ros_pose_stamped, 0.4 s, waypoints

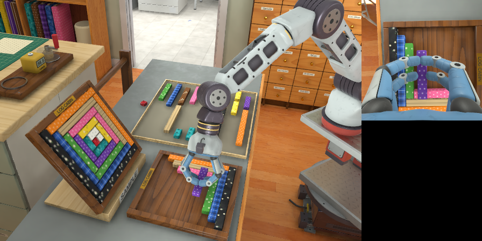R 1051 73 62, 32 29 -90, 69 -72 1, 0, tips 18 -9 130, 18 4 130, -18 16 131, -18 -16 131. Base. Camera 1444 629 758, -42 -70 -58, -87 50 2
pose: {position: {x: 1.0511, y: 0.0733, z: 0.0623}, orientation: {x: -0.904, y: -0.365, z: -0.207, w: 0.079}}
gripper: {position: 0.0000}
thumb: {thumb_x: 0.0184, thumb_y: -0.0087, thumb_z: 0.1301}
index: {index_x: 0.0184, index_y: 0.0042, index_z: 0.1299}
middle: {middle_x: -0.0184, middle_y: 0.0160, middle_z: 0.1308}
ring: {ring_x: -0.0184, ring_y: -0.0159, ring_z: 0.1307}
base: {forward: 0.0000, left: 0.0000, turn_left: 0.000}

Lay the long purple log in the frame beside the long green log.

pose: {position: {x: 1.0526, y: 0.0814, z: 0.0556}, orientation: {x: -0.904, y: -0.365, z: -0.209, w: 0.080}}
gripper: {position: 0.0005}
thumb: {thumb_x: 0.0184, thumb_y: -0.0072, thumb_z: 0.1295}
index: {index_x: 0.0184, index_y: 0.0020, index_z: 0.1284}
middle: {middle_x: -0.0184, middle_y: 0.0120, middle_z: 0.1288}
ring: {ring_x: -0.0184, ring_y: -0.0119, ring_z: 0.1288}
base: {forward: -0.0001, left: 0.0002, turn_left: 0.000}
